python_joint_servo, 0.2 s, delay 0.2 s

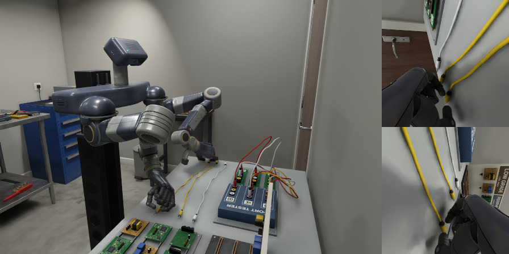R joints 17 101 -131 135 56 -109 112, 316 -248 7, -4 -70 -72, 100 -6 0, 10, tips 17 29 107, 18 64 108, 7 43 74, -10 41 66, -21 39 60. L joints 22 98 -123 125 57 -110 102, 355 243 9, -13 68 -72, -98 -19 0, 10, tips 17 -29 106, 18 -65 108, 6 -43 74, -10 -40 66, -21 -39 60. Torso joints 497. Base. Camera 685 -917 508, -33 91 -26, 94 34 0
right.servo_j([0.294, 1.754, -2.280, 2.358, 0.980, -1.895, 1.947])
right.gripper.move(0.010)
right.move_thumb(0.017, 0.029, 0.107)
right.move_index(0.018, 0.064, 0.108)
right.move_middle(0.007, 0.043, 0.074)
right.move_ring(-0.010, 0.041, 0.066)
right.move_little(-0.021, 0.039, 0.060)
left.servo_j([0.391, 1.716, -2.140, 2.185, 1.003, -1.928, 1.773])
left.gripper.move(0.010)
left.move_thumb(0.017, -0.029, 0.106)
left.move_index(0.018, -0.065, 0.108)
left.move_middle(0.006, -0.043, 0.074)
left.move_ring(-0.010, -0.040, 0.066)
left.move_little(-0.021, -0.039, 0.060)
torso.move(0.497)
base.move(0.000, 0.000, 0.000)

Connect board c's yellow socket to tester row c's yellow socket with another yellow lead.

right.servo_j([0.265, 1.766, -2.314, 2.351, 0.986, -1.860, 1.966])
right.move_thumb(0.018, 0.029, 0.107)
right.move_index(0.018, 0.065, 0.108)
right.move_little(-0.022, 0.039, 0.059)
left.servo_j([0.349, 1.741, -2.195, 2.176, 1.027, -1.876, 1.819])
left.gripper.move(0.009)
left.move_thumb(0.017, -0.030, 0.106)
left.move_index(0.018, -0.064, 0.108)
left.move_middle(0.006, -0.043, 0.073)
